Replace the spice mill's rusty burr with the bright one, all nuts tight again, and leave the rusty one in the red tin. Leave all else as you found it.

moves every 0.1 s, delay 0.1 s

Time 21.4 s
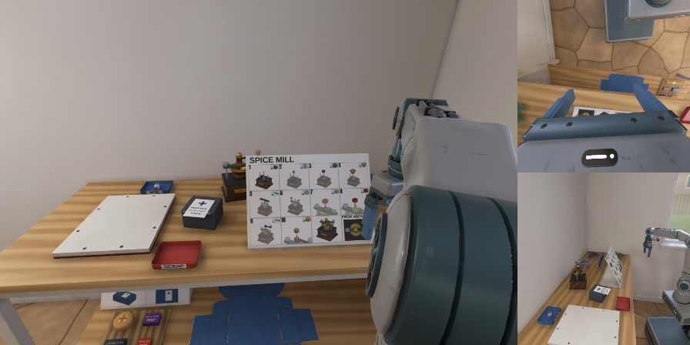C524 R567583355500600500404500473110e528530276 E484524

hold
R500499500
R500496500e500496500
R500491500e500491500
R500487500e500486500
R500483500e500482500
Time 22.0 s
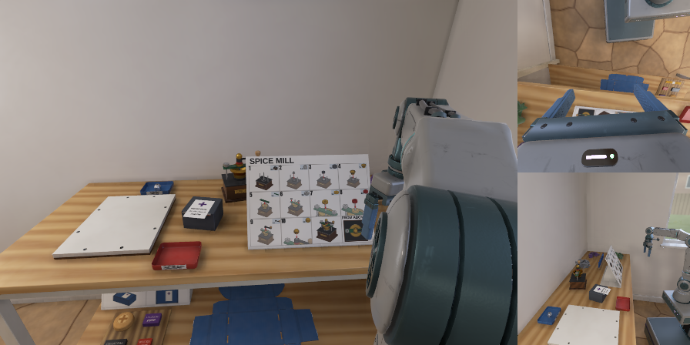C524 R567583355500600500404500473110e528530276 E484524

R500479500e500479500
R500474500e500478500
R500473500e500478501
R500474500e500478501
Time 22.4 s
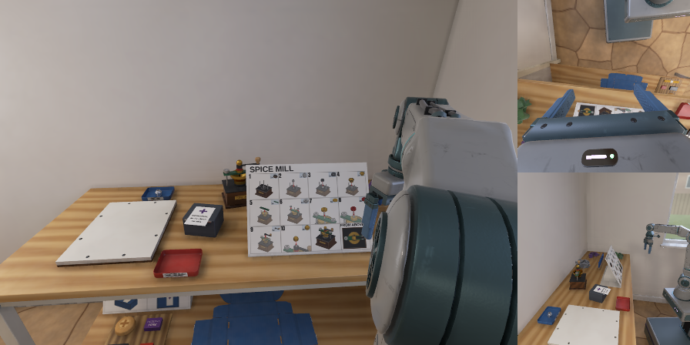C524 R567582355500600500404500473110e528530276 E484524

R500477500e500478500
R500478500e500478500
R500478500e500478500
R500479500e500478500
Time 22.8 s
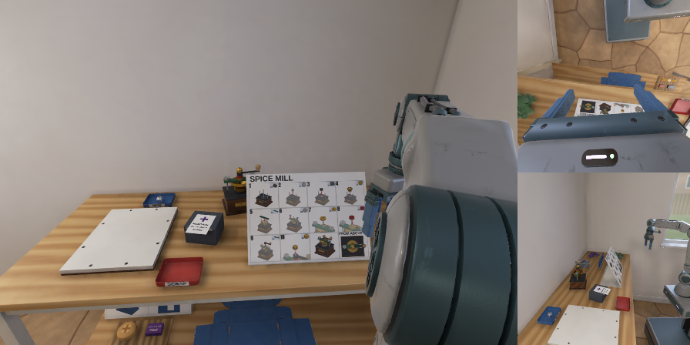C524 R567581355500600500404500473110e528530276 E484524

R500478500e500478500
R500479500e500478500
R500477500e500478500
R500478500e500478500
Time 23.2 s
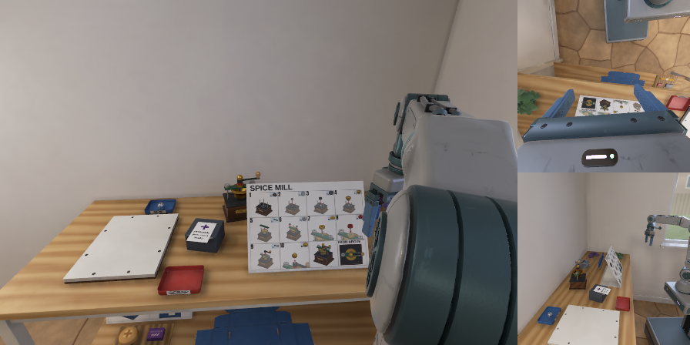C524 R567581355500600500404500473110e528530276 E484524

R500479500e500478500
R500479500e500478500
R500478500e500478500
R500478500e500478500
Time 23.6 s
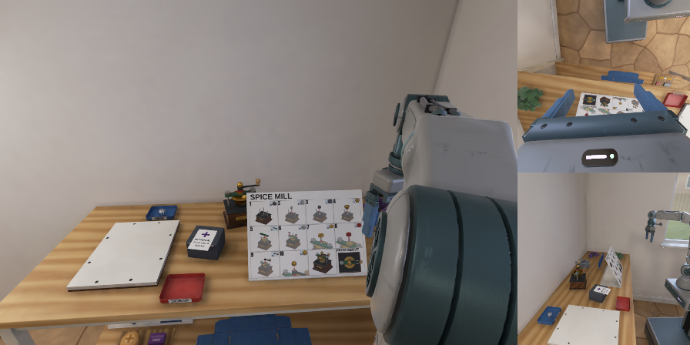C524 R567581355500600500404500473110e528530276 E484524

R500478500e500478500
R500479500e500478500
R500478500e500478500
R500478500e500478500
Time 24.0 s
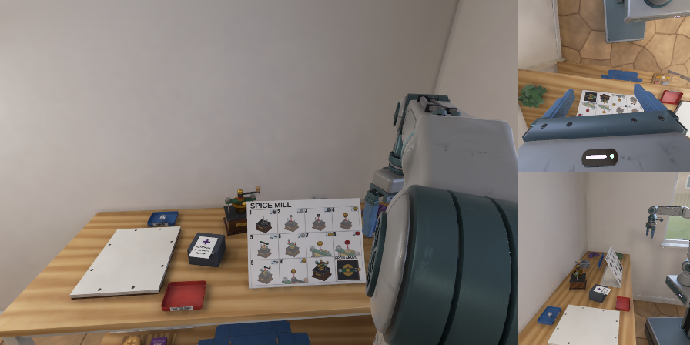C524 R567581355500600500404500473110e528530276 E484524

R500477500e500478500
R500478500e500478500
R500478500e500478500
R500478500e500478500
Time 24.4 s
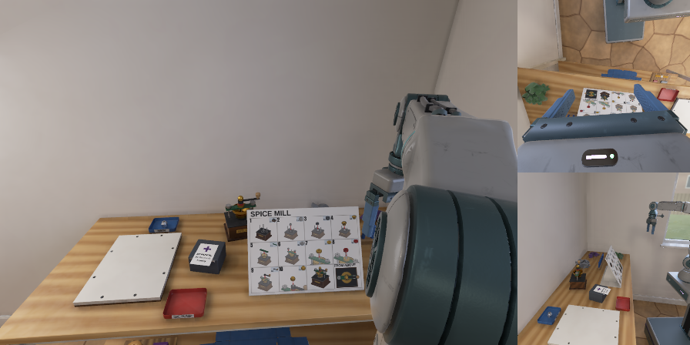C524 R567581355500600500404500473110e528530276 E484524

R500479500e500478500
R500479500e500478500
R500479500e500478500
R500479500e500478500
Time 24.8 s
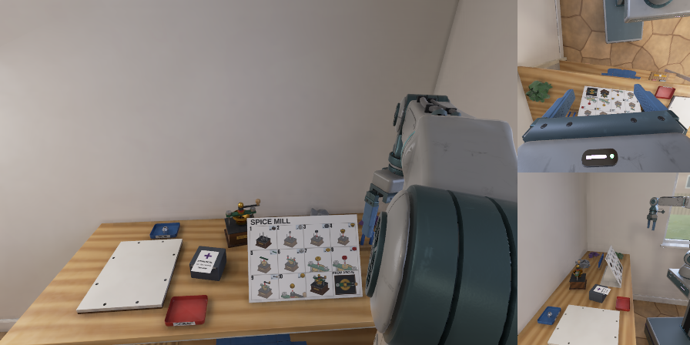C524 R567581355500600500404500473110e528530276 E484524

R500482500e500478500
R500487500e500481499
R500492500e500487500
R500496500
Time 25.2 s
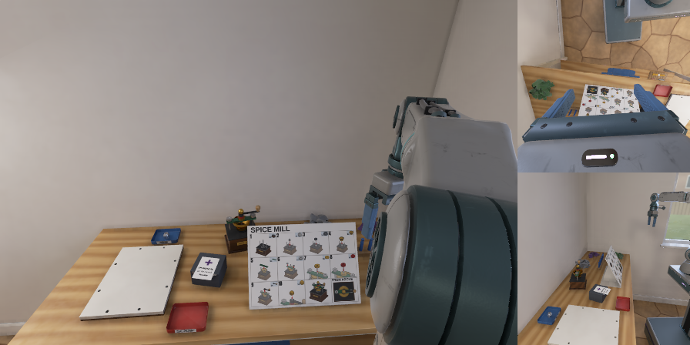C524 R567583355500600500404500473110e528530276 E484524

hold
hold
hold
hold
B500500504
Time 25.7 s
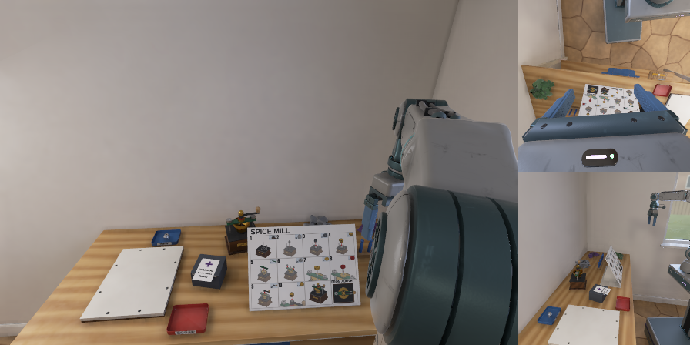C524 R567583355500600500404500473110e528530276 E484524

B501500512
B503500524
B504500535
R499500501 B505500545
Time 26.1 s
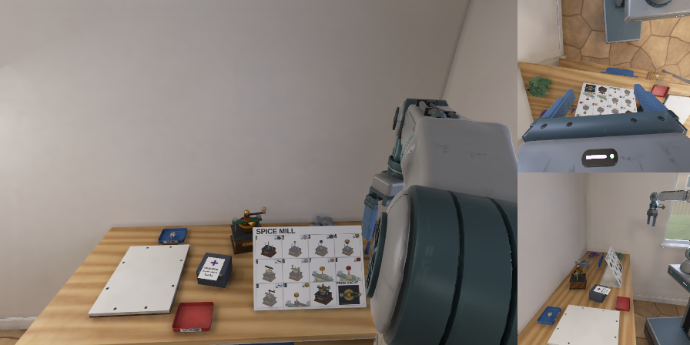C524 R567583355500600500404500473110e528530276 E484524

B505500554
R499499500 B506500562
B507500568
B508501574
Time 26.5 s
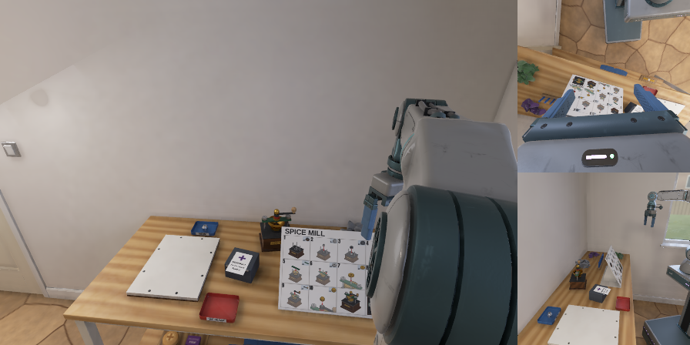C524 R567583356500600500404500473110e528530276 E484524

B509501580
R499500500 B509501584
B509501586
B509501588
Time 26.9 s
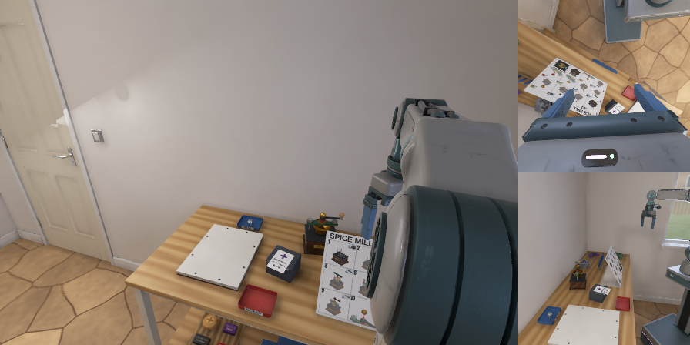C524 R567583356500600500404500473110e529530275 E484524

B509501588
B509501587
B509501584
B508501580
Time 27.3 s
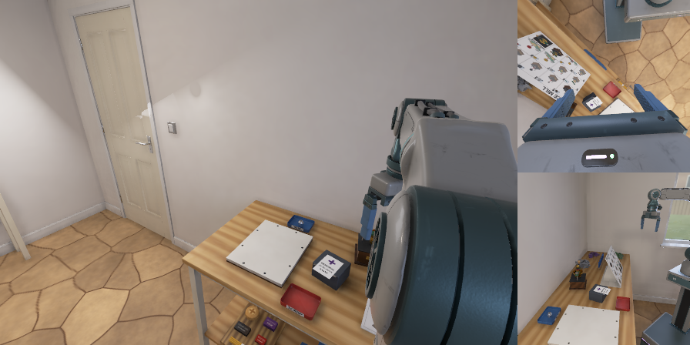C524 R566583356500600500404500473110e529530275 E484524

B508501575
B507501569
B507501562
R501500500 B505501553
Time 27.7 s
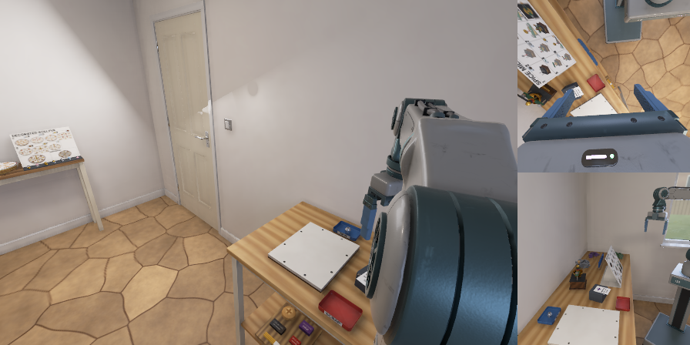C524 R566583356500600500404500473110e528530276 E484524

B505501544
B503500535
B503500525
B501500515
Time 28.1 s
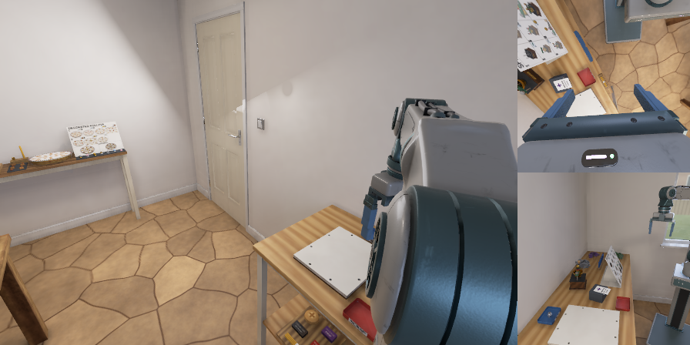C524 R567583356500600500404500473110e528530276 E484524

R501500499 B501500504
B502500494
B506500484
R500500501 B511500474
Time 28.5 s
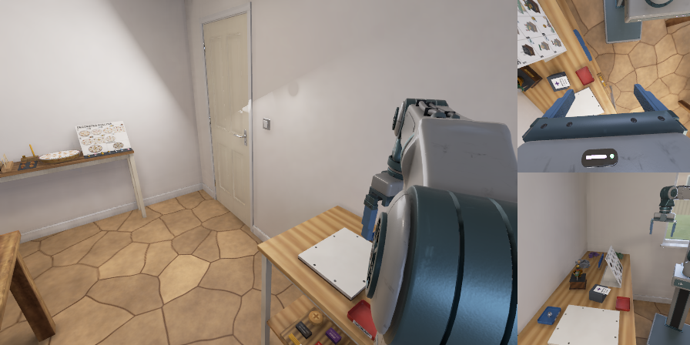C524 R567583355500600500404500473110e528530276 E484524

R501500501 B515500464
B519500456
B522499447
B525499440
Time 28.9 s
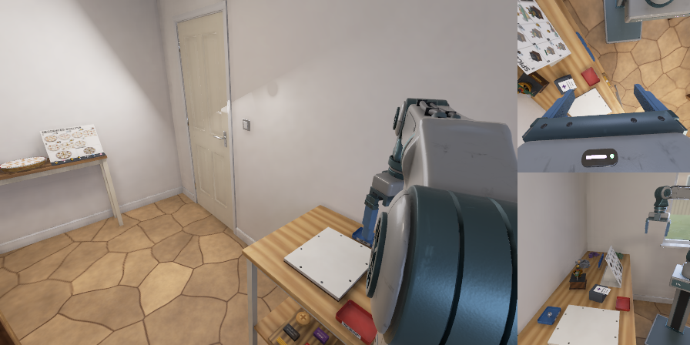C524 R567583355500600500404500473110e528530275 E484524

B528498432
B531498427
R501500500 B533498420
B535497416
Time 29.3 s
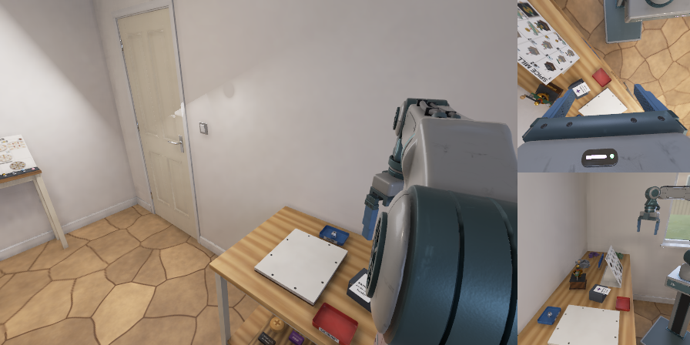C524 R567583355500600500404500473110e528530274 E484524

B537497412
B538497410
B538496410
B538496408
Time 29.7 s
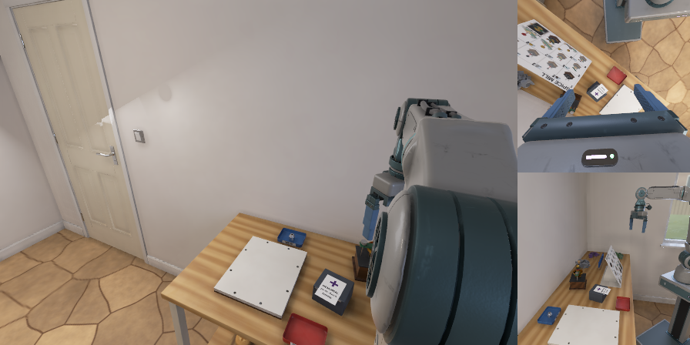C524 R567583355500600500404500473110e528530274 E484524

B538496409
B538496414
B537496416
B535497420
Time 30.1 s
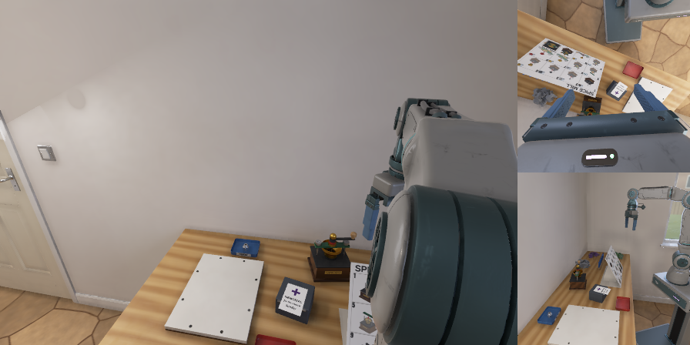C524 R567583355500600500404500473110e528530274 E484524

B533497425
B531497430
R500500500 B529497436
B525498444
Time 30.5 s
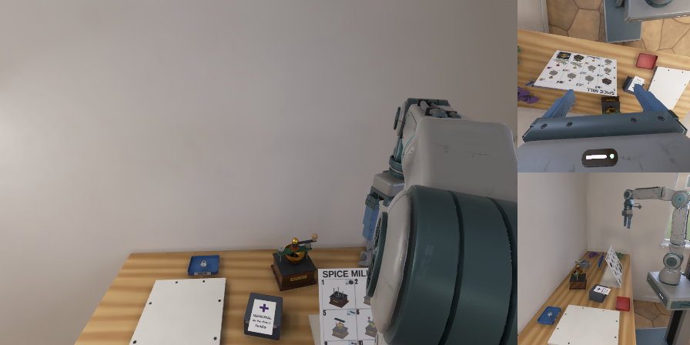C524 R567583355500600500404500473110e528530275 E484524

B522498452
B518498459
B515499466
R499500500 B511499476
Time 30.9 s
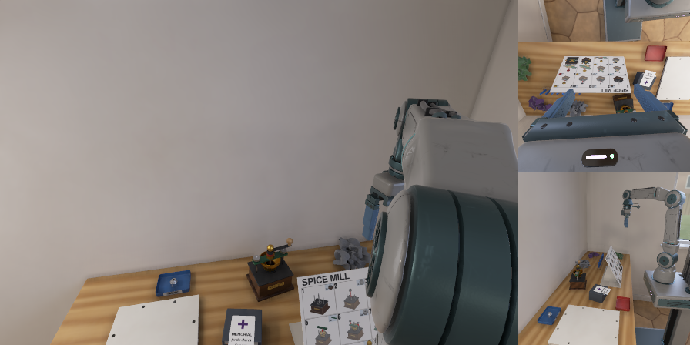C524 R567583355500600500404500473110e528530275 E484524

B507499484
hold
hold
R500500500
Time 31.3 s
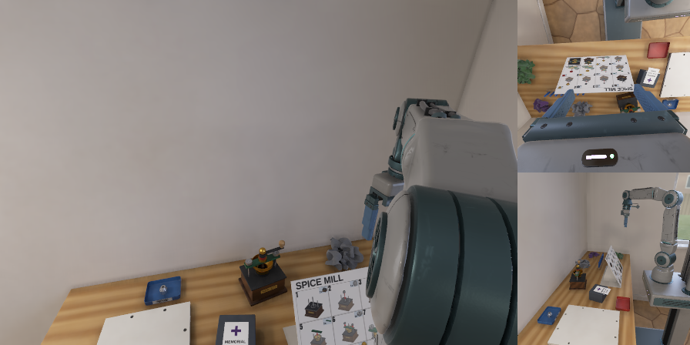C524 R567583355500600500404500473110e528530276 E484524

hold
hold
B500500500 E504509
E516532
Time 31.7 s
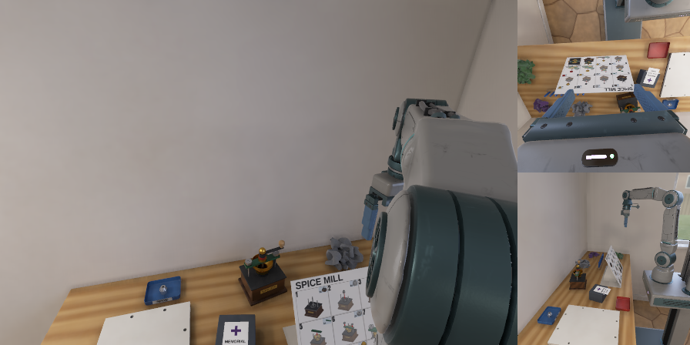C524 R567583356500600500404500473110e528530276 E484524

E532563
E544586
E546590
E536570
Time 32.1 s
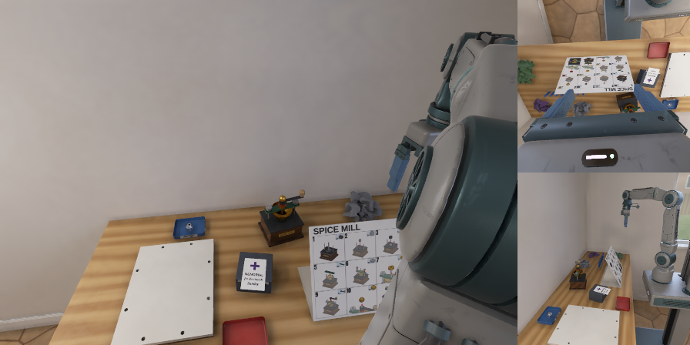C538 R582577347500600500401500485110e534525273 E491538

hold
hold
hold
hold
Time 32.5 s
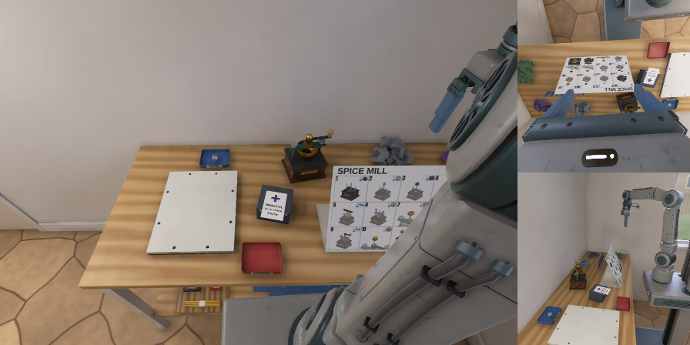C549 R593573340500600500400500494110e538521271 E497548

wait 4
R500500501500501500500
R500501504500504500500
R501502508500506500500
R501503511500508500500
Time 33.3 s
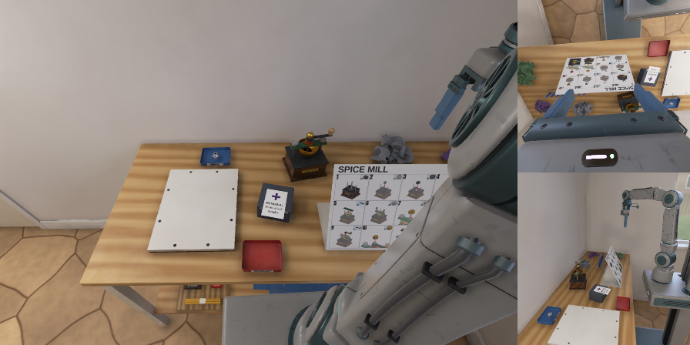C549 R594573341500600500400500498110e538521272 E497549

R501504514500510500500
R500505517500513500500
R500506520500516500500
R500507523500518500500
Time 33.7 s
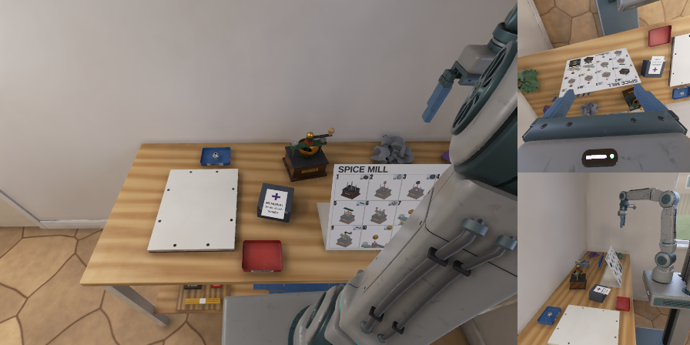C549 R594575347500600500401500514110e541521275 E497549

R500508525500519500500
R499509528500521500500
R498511531501523500500
R496513533501525500500
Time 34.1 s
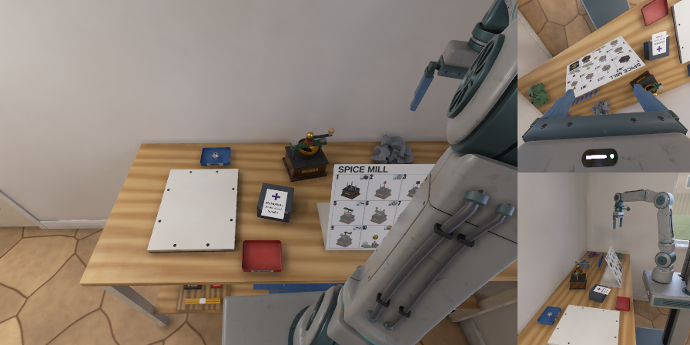C549 R594579358500600499409500541110e545523283 E497549

R494514535500527500500
R493515536500528500500
R492517538500529500500
R490519539501530500500
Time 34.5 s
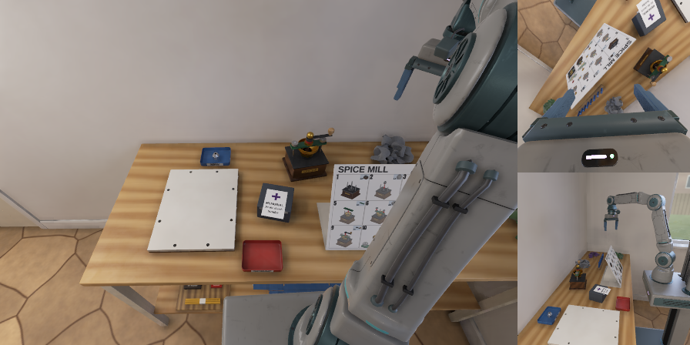C549 R591584372500600499430501572110e548526293 E497549

R487520539501531500500
R485521539500531500500
R483522539500531500500
R482524539500532500500e501516530
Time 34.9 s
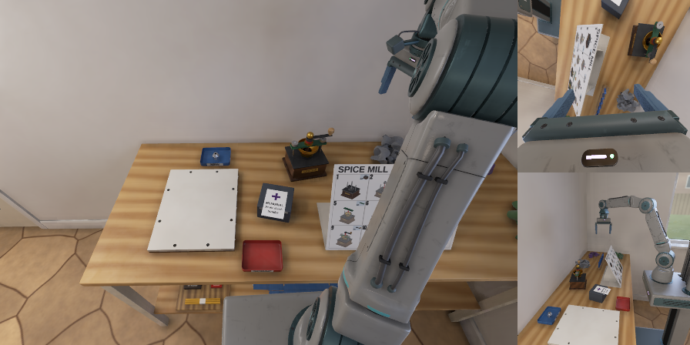C549 R586593388500600499467501594110e550531305 E497549

R480525538501532500500e501517528
R479526536501532500500e499518528
R477527535501531500500e496519528
R475527534500531500500e495519528
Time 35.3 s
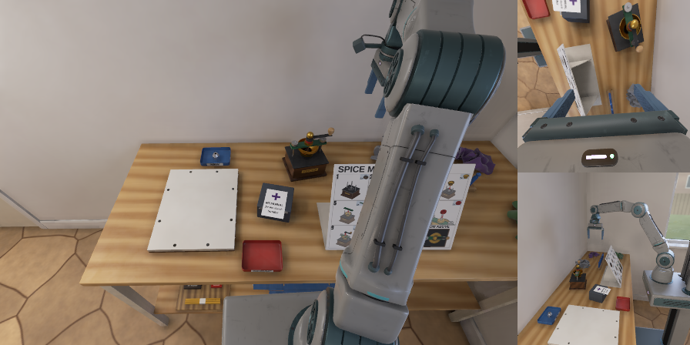C549 R577603403500600500511500599110e550538318 E497549

R475526532500530500500e494519526
R475526529500529500500e492519524
R475526527501527500500e492519522
R475526525501526500500e491519520
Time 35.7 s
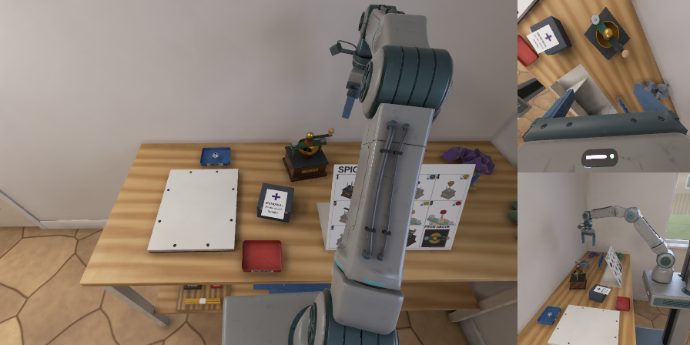C549 R567614416500600499551501586110e548546329 E497549

R475524522500525500500e491518519
R476523519500523500500e491517517
R477522517500521500500e491516515
R480520515501519500500e492514513
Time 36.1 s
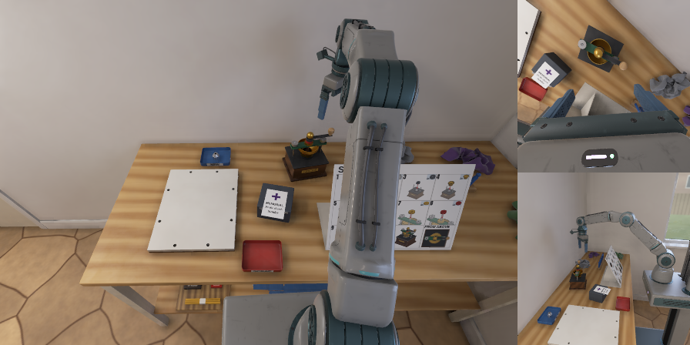C549 R557624424500600500576500565110e544554337 E497549

R482518513500517500500e492513512
R484515511500515500500e493512510
R485513509500513500500e494511508
R488511507501510500500
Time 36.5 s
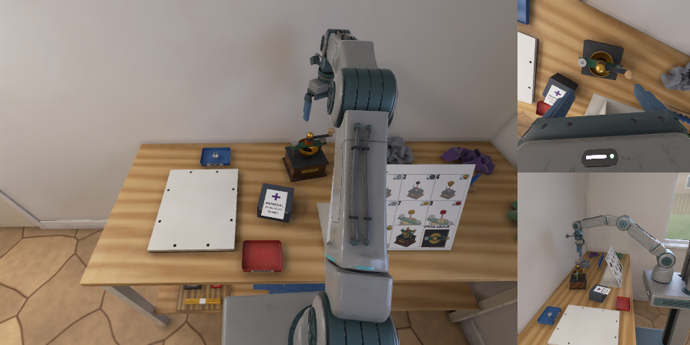C549 R550631429500600499589500545110e541560342 E497549

R491508505501507500500
R494506504500505500500
hold
R499501501
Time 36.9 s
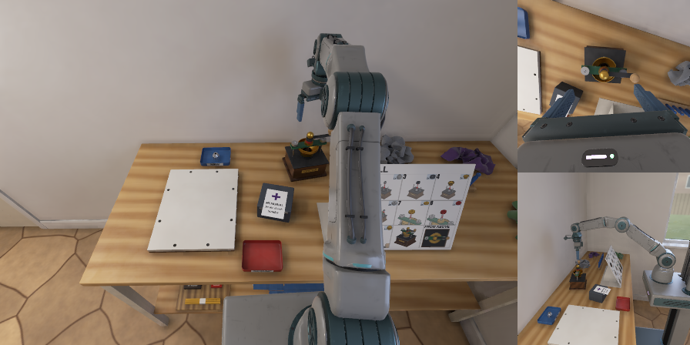C549 R546634431500600500593500536110e539562344 E497549

hold
hold
hold
R501513501500501501460
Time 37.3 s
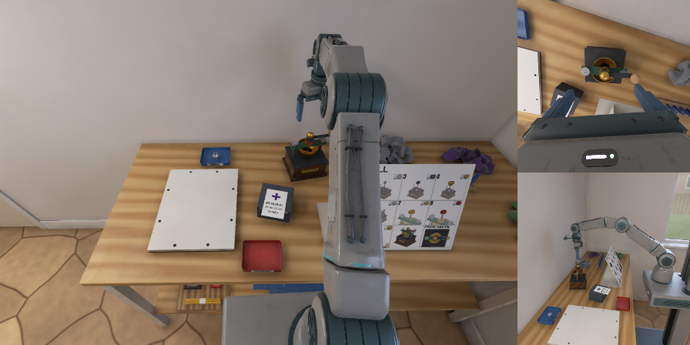C549 R546634431500600500593500536110e539563344 E497549

R502526502501501501460
R502536502500501500460
R500536501500500500473
R499534500
